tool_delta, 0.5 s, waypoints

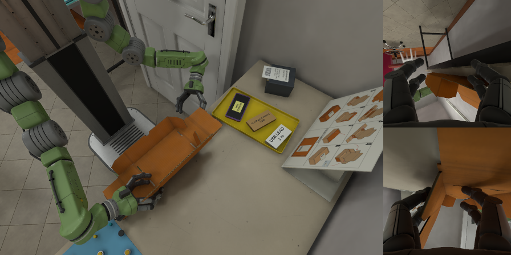R -169 743 185, 65 52 55, -70 14 70, 56, tips 18 -36 147, 18 36 147, -18 36 147, -18 -36 147. L -41 807 552, -19 42 -89, 93 -21 -30, 91, tips 18 54 147, 18 -54 147, -18 -54 147, -18 53 147. Base. Camera 1578, -4 87 50, 100 4 0

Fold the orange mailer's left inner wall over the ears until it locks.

R508509505507500490513t500499500i500514502m500500500r500506500 L421504514501500500500t500500500i500500500m500500500r500499500 B500500500
